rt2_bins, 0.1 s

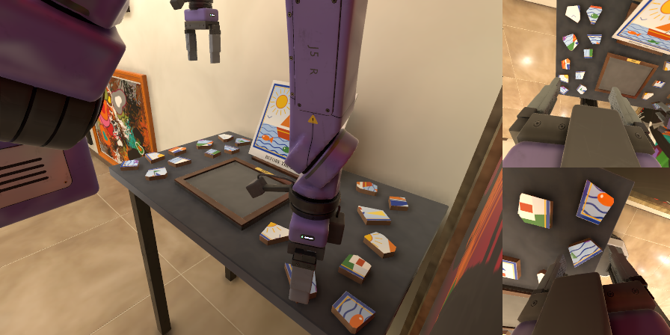R 327 -379 838, 0 0 -100, -90 -44 0, 81. L 566 155 1116, 0 0 -100, 0 -100 0, 94. Base. Camera 31 -531 1179, 66 60 -44, 68 -73 2

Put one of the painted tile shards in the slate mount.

0 128 128 125 128 128 128 35 128 128 128 128 128 128 0 128 128 128
